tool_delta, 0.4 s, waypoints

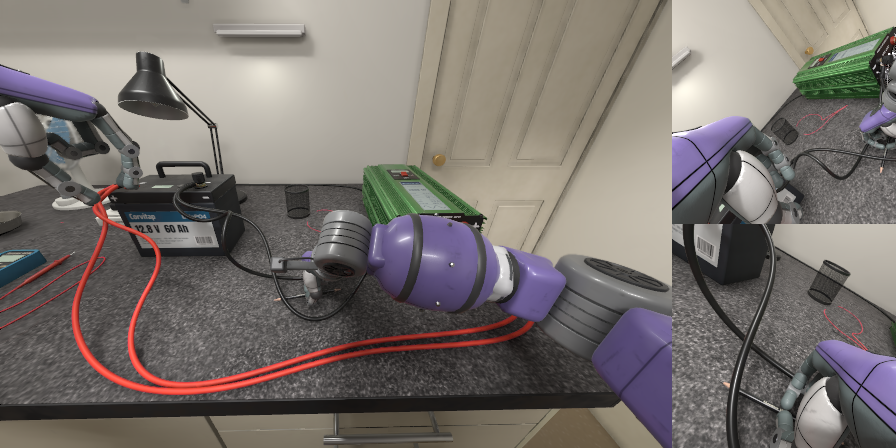R -56 353 336, -16 99 -4, -20 1 98, 0, tips 17 37 106, 19 55 108, 6 45 63, -10 43 56. L -272 87 255, 0 98 20, -42 18 -89, 24, tips 15 -28 124, 24 -66 125, 6 -67 126, -10 -40 66. Base. Head 0 29. Camera 350, 0 48 88, 100 0 0

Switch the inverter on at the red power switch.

R500500500500500500506t500494500i499507500m500498508r500499505 L500500500500500500499t500500500m500500500r500500499
